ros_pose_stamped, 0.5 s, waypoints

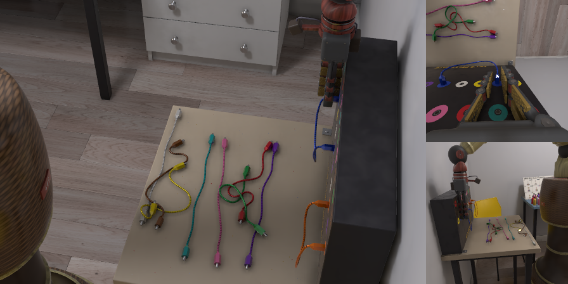R 769 238 939, 3 0 -100, 10 99 0, 21. Camera 604 -798 1878, -5 68 -73, 100 7 -1
pose: {position: {x: 0.7687, y: 0.2382, z: 0.9392}, orientation: {x: 0.050, y: 0.999, z: -0.001, w: 0.013}}
gripper: {position: 0.0209}

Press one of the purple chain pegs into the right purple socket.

pose: {position: {x: 0.7526, y: 0.2362, z: 0.9526}, orientation: {x: 0.051, y: 0.999, z: 0.002, w: 0.011}}
gripper: {position: 0.0242}
